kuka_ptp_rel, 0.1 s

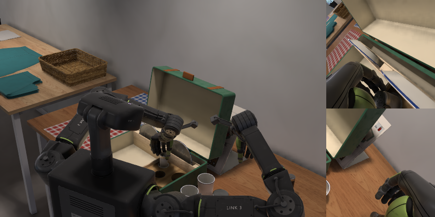R joints 149 76 -115 119 -87 85 -137, 401 -329 241, 0 1 -100, 100 -1 0, 23, tips 15 28 124, 21 66 125, 4 66 125, -13 66 122, -28 68 109. L joints 114 4 -111 88 88 -96 129, 494 21 89, -2 -1 -100, -63 -78 2, 27, tips 15 -25 125, 21 -66 126, 4 -68 126, -12 -60 122, -28 -62 109. Torso joints 287. Base. Camera -748 -580 1021, 80 39 -46, 45 -89 1

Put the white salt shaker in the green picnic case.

R: GRIP(22.8)
L: GRIP(32.5)
L: SET_index({index_x 0.1, index_y -1.1, index_z 0.0})
L: SET_middle({middle_x -0.1, middle_y -1.1, middle_z 0.0})
L: SET_ring({ring_x 0.0, ring_y -1.2, ring_z 0.0})
L: SET_little({little_x 0.0, little_y -1.2, little_z 0.0})
